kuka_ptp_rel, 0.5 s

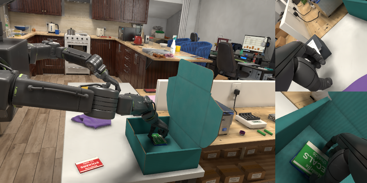R joints 80 1 -106 49 57 -50 66, 674 19 798, 1 0 -100, 100 3 1, 33, tips 13 8 96, 13 71 98, 5 38 54, -8 35 48, -18 34 44. L joints 81 75 -89 120 54 -60 54, 502 302 913, 2 0 -100, -100 1 -2, 30, tips 13 -18 104, 18 -61 106, 4 -61 105, -11 -61 102, -23 -63 91. Torso joints 673. Base. Camera 290 -763 1302, 30 90 -31, 95 -29 9

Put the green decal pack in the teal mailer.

R: PTP_REL {A1 0.14, A2 0.29, A3 0.01, A4 0.60, A5 -0.14, A6 -0.19, A7 0.28}
R: GRIP(29.4)
L: PTP_REL {A1 -0.02, A2 -0.07, A3 0.02, A4 0.09, A5 -0.08, A6 -0.10, A7 0.15}
L: GRIP(29.6)
